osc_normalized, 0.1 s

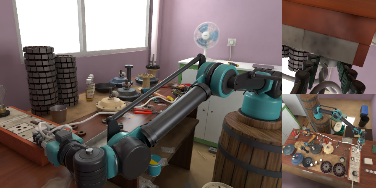R 1177 106 839, 54 -84 -5, 84 54 -1, 33. Camera 1030 717 1152, -24 -92 -30, -97 24 4

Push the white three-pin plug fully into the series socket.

[0.000, 0.000, 0.000, 0.000, 0.000, 0.000, 0.98]
